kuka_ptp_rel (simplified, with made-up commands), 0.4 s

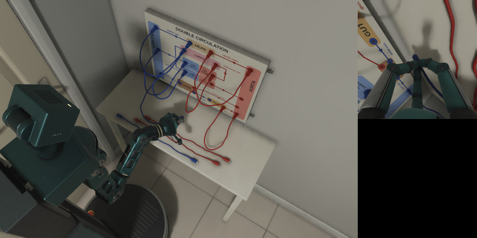R joints -6 -7 126 -41 -47 -104, 531 4 74, 79 13 -61, -48 74 -47, 2, tips 0 -6 151, 9 5 152, -9 5 152. Torso joints 515. Base. Camera 30 -455 1262, 37 33 -87, 64 -76 -2

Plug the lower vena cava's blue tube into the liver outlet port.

PTP_REL {A1 6.14, A2 0.54, A3 -5.54, A4 26.65, A5 18.41, A6 -5.25}
GRIP(0.0)
